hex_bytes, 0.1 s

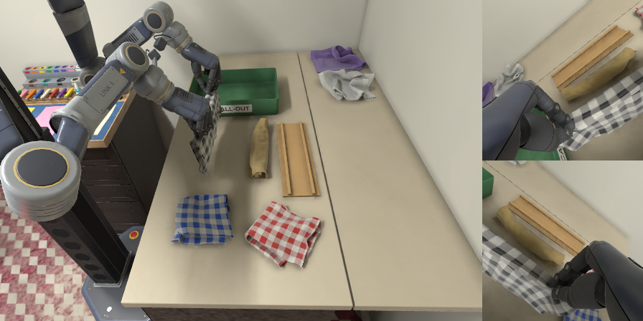R -141 474 609, -1 100 7, 100 1 2, 0, tips 15 40 126, 25 49 125, 5 50 126, -10 43 56, -22 42 51. L -132 473 808, -1 100 -7, -99 0 11, 0, tips 15 -40 125, 23 -46 124, 6 -52 125, -10 -43 56, -22 -42 51. Base. Camera 641, -5 70 72, 100 7 0

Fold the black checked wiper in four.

7FA8408107F48017FFFFF8008008008008008008008008008008008008008008007FB7BE810800800800FFF800800800800800800800800800800800800800800800800800800
